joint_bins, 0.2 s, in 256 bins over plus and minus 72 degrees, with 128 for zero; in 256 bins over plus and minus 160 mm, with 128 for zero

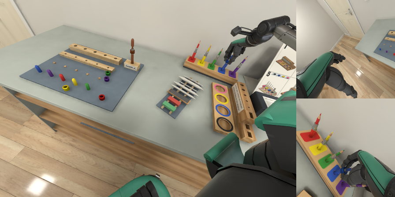R joints 100 105 -83 82 73 -61 17, 392 -738 914, -9 -10 -99, 78 -62 -1, 15, tips 13 32 124, 24 61 125, 6 63 126, -10 40 62, -21 39 56. L joints 147 48 -77 80 83 -116 44, 485 287 1290, 0 0 -100, -95 -30 0, 96, tips 15 12 123, 21 -106 124, 4 -106 125, -13 -107 122, -28 -104 102. Torso joints 167. Base. Head -32 39. Camera 168 -46 1204, 50 -42 -76, -52 -84 12

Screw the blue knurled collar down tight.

123 119 133 127 108 107 173 0 129 128 128 128 128 128 128 127 127 128 128 127 128 128 128 128 128 128 128 128 128 128 255 128 128 128 128 128 128 128 128 128 128 128 128 128 128 128 128 128 128 128 128 128
